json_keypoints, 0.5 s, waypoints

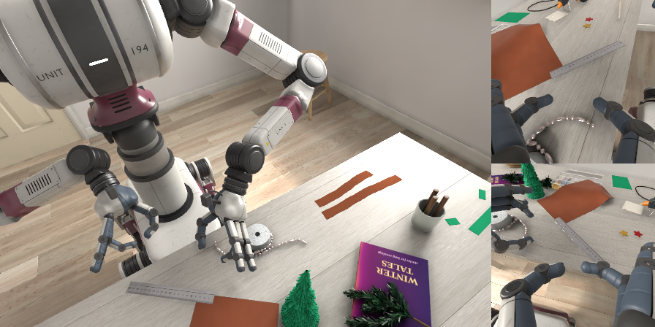R 363 -86 819, 81 14 -57, 26 -96 13, 22, tips 0 -20 129, 23 101 131, 0 19 131, -23 101 131. L 451 48 781, 42 -68 -60, -90 -38 -21, 60, tips 0 39 137, 23 -102 129, 0 -38 138, -23 -100 131. Camera 790 14 1351, -67 29 -69, 49 87 -11
{"right": {"points": [266.4, -102.8, 887.9, 358.0, -65.7, 816.8, 368.8, -105.5, 822.1], "thumb": [0.0, -20.5, 129.1], "index": [23.0, 101.0, 130.6], "middle": [0.0, 18.7, 130.7], "ring": [-23.0, 101.0, 130.6]}, "left": {"points": [400.3, 129.5, 852.1, 415.4, 32.5, 772.4, 487.2, 62.8, 789.0], "thumb": [0.0, 39.5, 137.2], "index": [23.0, -102.2, 129.3], "middle": [0.0, -37.8, 138.5], "ring": [-23.0, -100.3, 131.2]}}

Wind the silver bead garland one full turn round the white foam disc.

{"right": {"points": [266.3, -102.9, 888.0, 358.0, -65.9, 816.9, 368.7, -105.4, 822.2], "thumb": [0.0, -20.4, 129.2], "index": [23.0, 103.4, 128.1], "middle": [0.0, 19.3, 131.1], "ring": [-23.0, 103.4, 128.1]}, "left": {"points": [393.3, 140.8, 916.5, 408.1, 43.2, 837.4, 479.8, 75.9, 850.8], "thumb": [0.0, 39.2, 136.5], "index": [23.0, -102.1, 129.5], "middle": [0.0, -38.2, 138.2], "ring": [-23.0, -103.9, 127.9]}}
